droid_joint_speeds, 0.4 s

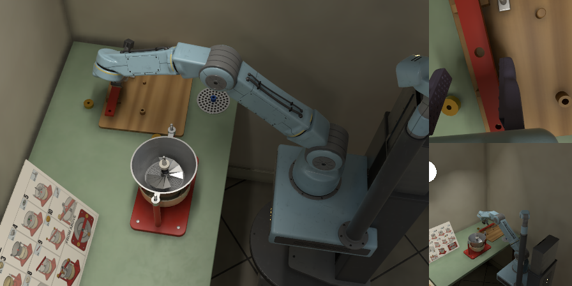R joints 6 49 0 64 -55 79 -107, 701 -171 93, 0 -50 -86, -100 0 0, 51. Torso joints 400. Base. Camera 324 932 1473, 4 -55 -84, -99 -13 4

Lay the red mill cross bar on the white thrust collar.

[0.00, 0.03, 0.00, 0.01, 0.00, -0.05, 0.00, 0.30, 0.000, 0.000, 0.000, 0.000]
